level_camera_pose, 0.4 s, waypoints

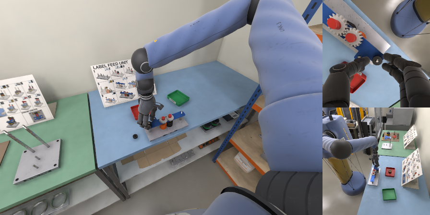R -70 566 469, 0 100 -1, -45 -1 -89, 34, tips 0 -29 177, 15 28 178, -15 27 178. Base. Camera 674, 0 70 72, 100 0 0
R483642367500600499455499411034t500500500i500500500m500500500 B500500500

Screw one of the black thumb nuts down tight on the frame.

R482642367500600500531500405034
